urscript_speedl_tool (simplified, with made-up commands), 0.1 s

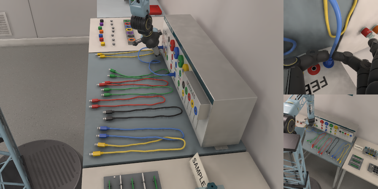R 108 673 1296, 35 77 53, -25 -47 85, 3, tips 0 -15 157, 30 97 175, 0 11 160, -30 96 175. Camera 1566, 2 62 79, 100 -3 0

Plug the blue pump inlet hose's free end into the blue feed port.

speedl(in_tool([0.003, 0.003, 0.000, 0.00, 0.00, 0.00]), a=5)
rq_move(255)
set_thumb([0.000, 0.000, 0.000])
set_index([0.000, -0.029, 0.013])
set_middle([0.000, 0.000, 0.000])
set_ring([0.000, -0.011, 0.008])
